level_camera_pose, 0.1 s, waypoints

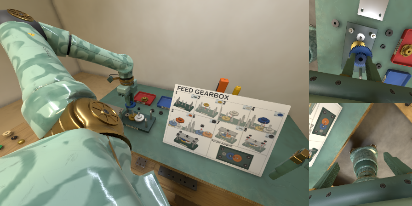R 294 274 41, 0 100 0, 47 0 -88, 110. L -134 385 488, -1 100 1, 38 0 93, 26. Base. Head 62 39. Camera 523, 0 63 78, 100 0 0
R574569260500600500547500412110 L466596372499600501538500593026 B500500500 E500500

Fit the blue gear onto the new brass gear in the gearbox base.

L468601370500600501538499592000 B501500500 E498500
